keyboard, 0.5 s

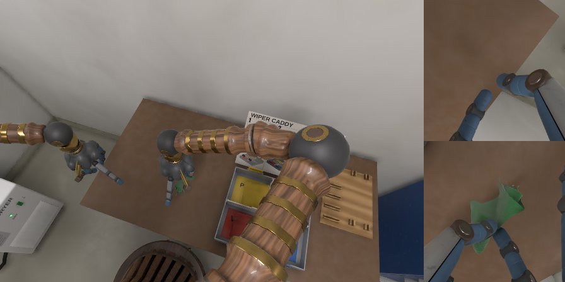R -128 888 323, -1 100 0, -95 -1 32, 0, tips 0 -7 179, 124 0 174, 0 11 180, -124 0 174. L -502 922 373, 0 100 0, -53 0 -85, 16, tips 0 18 179, 146 0 158, 0 -18 179, -146 0 157. Base. Camera 1090, 0 88 48, 100 0 0

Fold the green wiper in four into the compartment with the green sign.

R> d35 r25 s6 q1 L> x1
